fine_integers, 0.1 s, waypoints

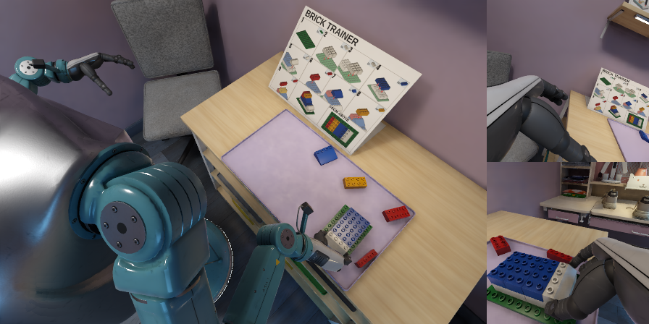R 211 -527 41, 56 -24 -79, -40 -92 0, 38, tips 17 10 124, 16 81 125, 6 45 63. L 386 232 221, 5 -91 -41, -100 -2 -8, 96, tips 15 12 123, 21 -106 124, 4 -106 125. Base. Camera 22 -382 748, 41 24 -88, 41 -91 -5
21136,-52704,4148,27975,-5882,9469,3842,1718,958,12435,1616,8136,12545,616,4464,6271,38582,23185,22066,15086,-15521,10593,9600,1515,1193,12311,2122,-10561,12426,406,-10615,12531,0,0,0

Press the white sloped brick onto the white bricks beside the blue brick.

21191,-52631,4151,27942,-6015,9381,2366,1981,4064,11835,1850,5039,11851,616,4466,6261,38668,23194,22002,15089,-15523,10598,9600,1513,1192,12311,2123,-10561,12426,406,-10614,12531,-21,-8,-2
